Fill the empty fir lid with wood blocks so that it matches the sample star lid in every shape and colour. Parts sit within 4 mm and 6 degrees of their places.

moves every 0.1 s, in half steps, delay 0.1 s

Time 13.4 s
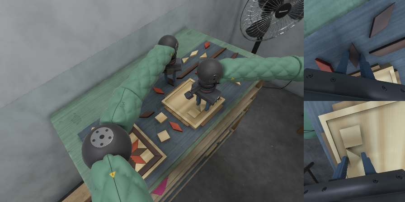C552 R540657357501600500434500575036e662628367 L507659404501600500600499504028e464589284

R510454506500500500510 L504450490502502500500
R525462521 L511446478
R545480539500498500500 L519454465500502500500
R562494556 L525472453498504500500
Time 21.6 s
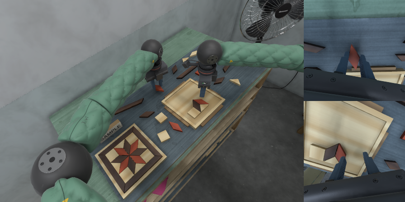C552 R543651376500600499529501596045e666621367 L490653390500600500589500545028e443584272

R529496599502538500500 L523464479500528500500
R529494599502538500500 L531470471500534500500
R529496601502536500500 L537488465500536500500
R529496603502536500500 L539496465498536500500
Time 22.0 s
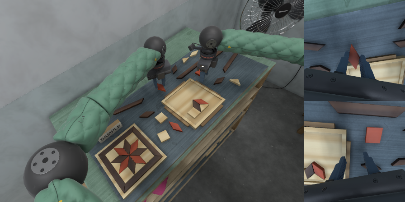C552 R550651402500600500558500581045e669617366 L495648385500600500597500524028e441581270

R529496603500538500500 L539498467498536500500
R529496603500538500500 L539498465500536500500
R529496601502538500500 L537496465500536498500
R529494603504538500500 L539494463500536498500
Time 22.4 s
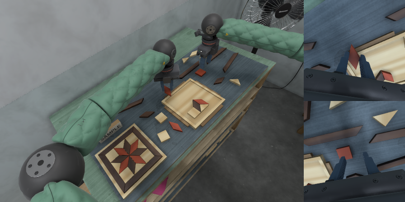C552 R556651423500600499577501564045e667618367 L503648379500600500600500500028e440581269

R529496601502538500500 L539496463500536500500
R529496601502538498500 L539498465500536500500
R529496603502538498500 L539498465500536500500
R527496601502538500500 L539496465500534500500
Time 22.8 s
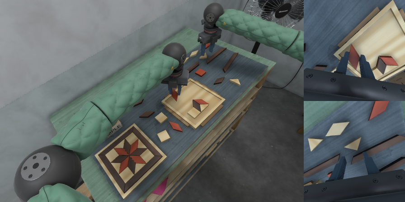C552 R563651446500600499592501539045e661618370 L512648372500600500596500472028e439580268

R527498597502538500500 L539496467500534500500
R523506585502536498500 L539496465498536500500
R518514569504536498500 L539498465498536500500
R511514542504530500500 L533506469500536500500
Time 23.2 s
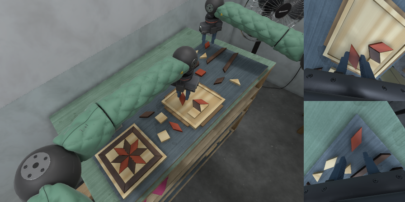C552 R569652470500600499600500507045e649619374 L521648364500600500583500444028e439580268

R505508522502520500500 L527512475500534498500
R500502506 L519512483500526498500
L510510490500518500500
R500496498 L504504494500510500500
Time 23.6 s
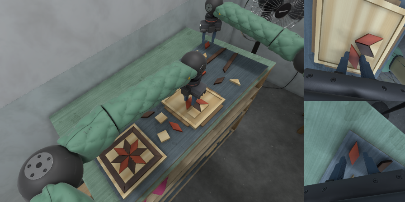C552 R570655475500600500600500495045e647619375 L527651360500600500568500427028e440582269

hold
R500496496500502500500
hold
hold
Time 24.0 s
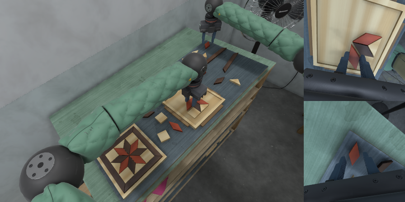C552 R570655475500600500600500494045e647619375 L527652360500600500566500425028e440582269

R500504498 L500506496
R500512498502500500500 L500516496
R500514498 L502514498
R500510498 L504504498
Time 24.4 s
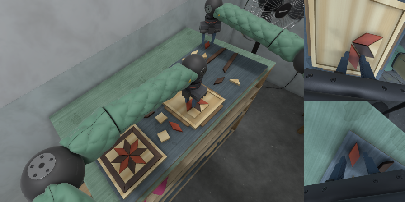C552 R570657475500600500600500494045e647620374 L527654360500600500566500425028e440584269

R500506498 L502502496
L502502496
R500496496
R500496496
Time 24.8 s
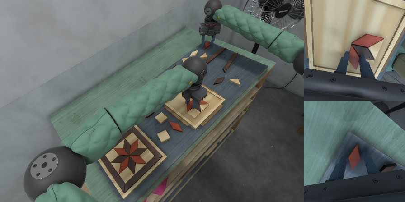C552 R570659475500600500600500494045e647621374 L528656360500600500566500425028e440585269

hold
R500496498500500500474 L498496496502500500510
L498496496502500500508
hold
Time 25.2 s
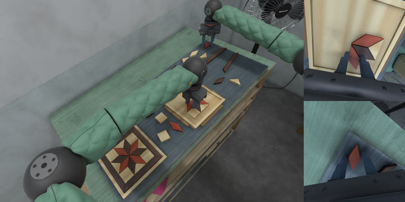C552 R570659475500600500600500494029e647621374 L527656360500600500566500425030e440585269

hold
L502498498
hold
hold
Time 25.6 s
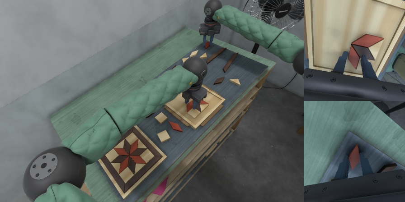C552 R570659475500600500600500494028e647621374 L527656360500600500566500425036e440585269

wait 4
R500472492 L498476496500504500500
R496450484 L496458494500508500509
R487444460 L492468488500518500500
R478456435 L489490482500526500500
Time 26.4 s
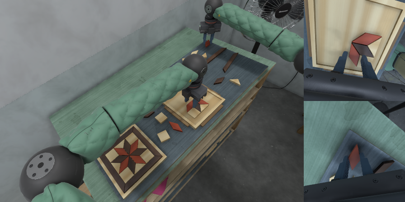C552 R569653473500600501600500494028e649619374 L527651359500600500563500422045e438582268

R469474415 L483496477500528500500
R463490401 L479498473500530500500
R463498395 L477498471500530500500
R463498395 L477498473500528500500
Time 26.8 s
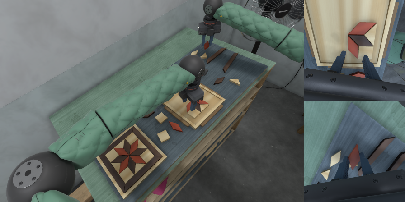C552 R562649454500600501600500494028e657620371 L523650354500600500544500410045e433582263

R461498393 L477496473500528500500
R461498393 L479496471500530500500
R463496395 L479498471500530502500
R461498393 L479498473500528502500
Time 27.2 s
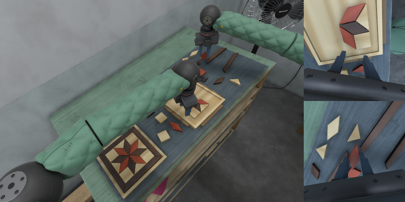C552 R555649434500600501600500494028e661620369 L519650349500600500525500403045e429582260

R461498395 L479496473500528500500
R461498395 L477496473500528500500
R461496395e486508504 L479498471500530500500
R461498393e488500506 L477498471500530500500
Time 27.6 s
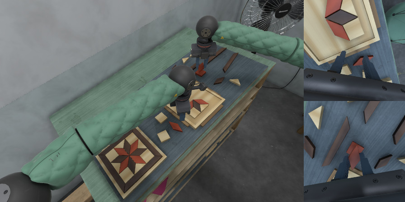C552 R546649408500600501600500494028e662622368 L513650343500600501501501400045e423582253

R461496393e480506507 L479498471498530500500
R461498395 L479498473498528500500
R467506409 L481508477500528500500
R474512429 L485518482500528500500
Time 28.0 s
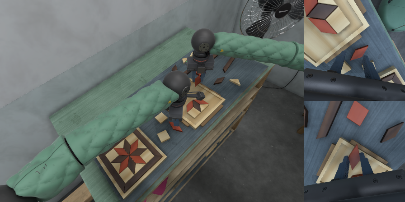C552 R539649388500600501600500494028e660623369 L509651338500600500480500402045e420582249

R483514451 L490518486500522500500e494512494
R491510474 L496510492500514500500
R496504486 L500502496500508500500
hold
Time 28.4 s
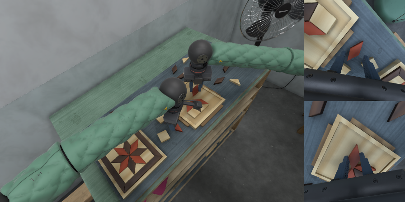C552 R535652377500600500600500494028e657626369 L506655335500600500464500407045e418583247

hold
hold
R500506498500502500500 L498506498
R500516498 L498516498
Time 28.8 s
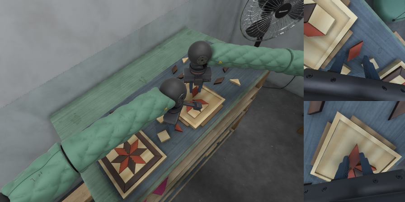C552 R535653377500600500600500494028e657626369 L506655335500600500463500407045e418584247

R500516496 L500516498
R502510494 L500512498
R502506494 L500508498
R502502496 L500504498
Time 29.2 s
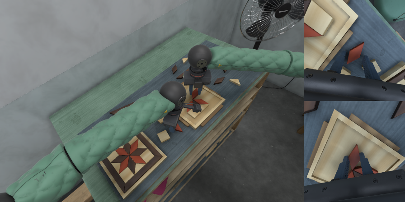C552 R535657376500600500600500493028e658627369 L506659336500600500463500407045e418586247

R500500498
R500498498
hold
R500496498500502500510 L500496498500500500474
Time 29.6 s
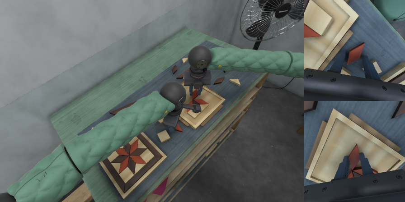C552 R535657376500600500600500493028e658627369 L506659336500600500463500407045e418586247

R500496498500502500508
hold
hold
hold
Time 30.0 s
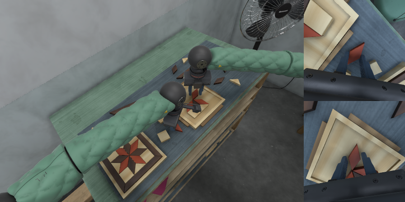C552 R535657376500600500600500493036e658627369 L506659336500600500463500407028e418586247

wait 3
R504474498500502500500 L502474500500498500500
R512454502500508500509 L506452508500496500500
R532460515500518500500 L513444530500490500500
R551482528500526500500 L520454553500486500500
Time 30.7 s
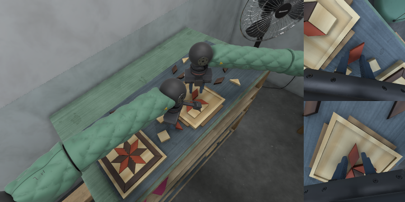C552 R536652377500600500599500490036e659626369 L507654337500600500465500406028e419583248

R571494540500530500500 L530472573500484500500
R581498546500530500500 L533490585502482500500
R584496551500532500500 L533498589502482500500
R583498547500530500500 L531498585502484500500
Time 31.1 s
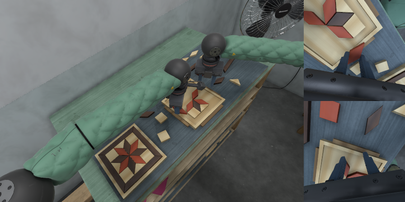C552 R553651387500600500594500466045e677614363 L513648355500600499478499402028e432582262

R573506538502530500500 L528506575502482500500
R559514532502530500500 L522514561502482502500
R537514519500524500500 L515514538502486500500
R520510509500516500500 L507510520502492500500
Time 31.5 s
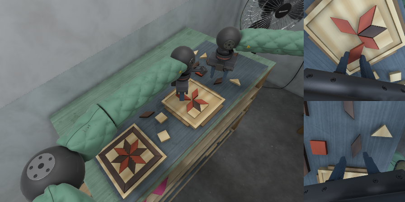C552 R567653396500600500584500446045e688605358 L519651371500600499491499400028e442584271

R506502502500508500500 L502504506502496500500
R502498498
hold
hold
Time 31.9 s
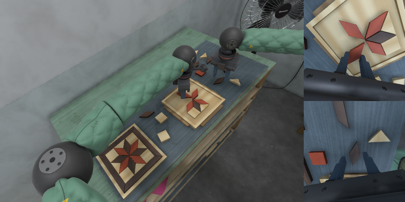C552 R569655397500600500581500441045e689604357 L520652372500600500493500400028e443584272

R500504498 L500506498
R500512498 L500516496
R498514498 L502516494
R498512498 L502512492
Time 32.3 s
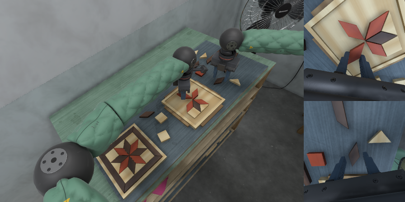C552 R569657397500600500581500441045e689605357 L520655372500600500493500400028e443586272

R500506496 L502508494
R502502496 L502504496
hold
R500496498
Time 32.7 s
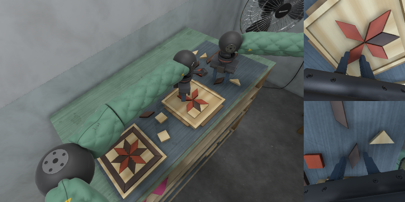C552 R569659397500600500581500441045e689605357 L520657372500600500493500400028e443587272

R498496498502500500474 L500498496500500500510
L500498496500500500508
R500496498
L500496498
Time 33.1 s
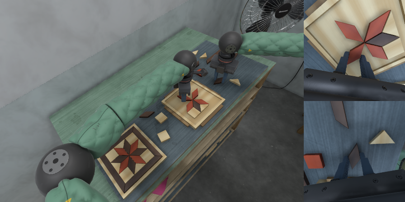C552 R569659397500600500581501441028e689605357 L520657372500600500493500400038e443587272

hold
hold
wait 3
R498472496 L498474496500504500500
R494450490500502500500 L492454492500510500522
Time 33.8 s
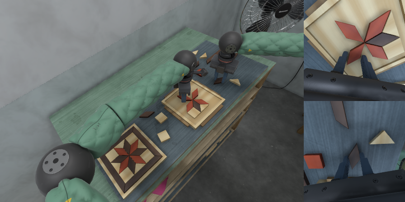C552 R569659397500600500581500441028e689605357 L520656372500600500493500400036e443586272

R481446477500506500500 L479462479502520500500
R465456465500510500500 L467484467500532500500
R453474459500510498500 L455496459500536500500
R445490450498510500500 L447496454500538500500
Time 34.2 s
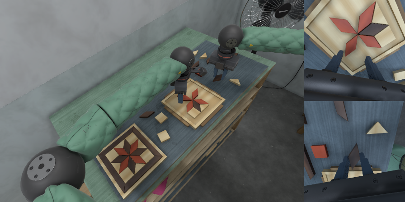C552 R564649392500600501578501437028e683609360 L515650367500600500475500403058e436583266

R444496446500510500500 L443496450500538500500
R446496446500510500500 L445496450500538500500
R446496446500510500500 L445498450498536500500
R446498446500512500500 L445500450498536500500
